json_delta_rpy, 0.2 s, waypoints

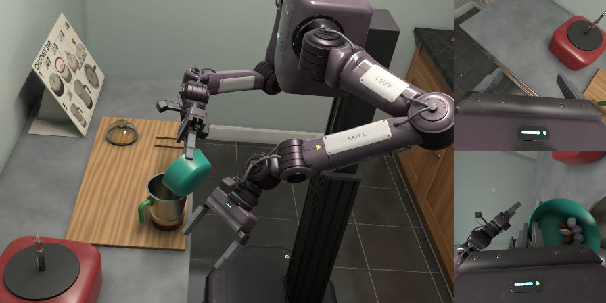R 360 244 287, 3 95 -31, 27 -31 -91, 7. L 314 527 264, 56 43 -71, 61 -80 0, 110. Base. Camera 364 1357 1148, -7 -80 -60, -99 1 10

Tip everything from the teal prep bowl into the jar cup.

{"right": {"position": {"x": 11.7, "y": -9.2, "z": -1.6}, "rotation": {"roll": 4.3, "pitch": 5.1, "yaw": -0.8}, "grip": 0.00}, "left": {"position": {"x": -0.1, "y": -0.2, "z": 0.1}}}
